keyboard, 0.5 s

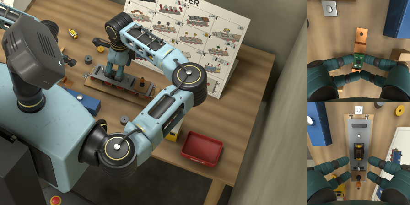R -34 1363 990, 0 100 0, 34 0 94, 35, tips 19 -25 110, 19 25 110, -19 25 109, -19 -25 110. L -264 1448 1022, 0 100 0, -34 0 -94, 13, tips 19 14 108, 19 -15 108, -19 -4 102, -19 10 106. Base. Camera 1459, 5 84 54, 100 -6 0

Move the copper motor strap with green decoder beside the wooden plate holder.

R> a1 f19 e1 L> x1 thumb 0 7 4 index 0 -15 11 middle 0 -1 0 ring 0 6 4
